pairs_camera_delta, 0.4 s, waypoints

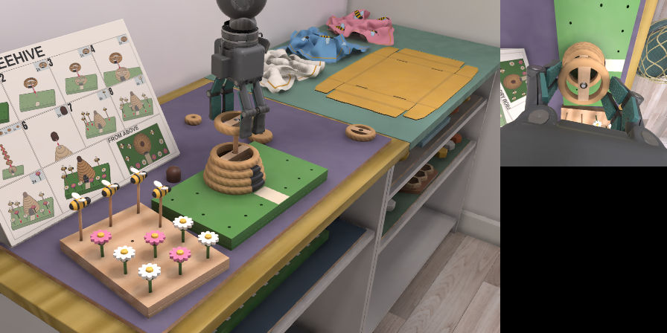R -25 -86 1154, -5 87 49, 62 41 -67, 80. Camera 1414, 5 -87 -49

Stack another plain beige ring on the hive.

position x=+0 y=+3 z=+2 rotation rx=-0.1 ry=-0.2 rz=-0.4 grip=-11
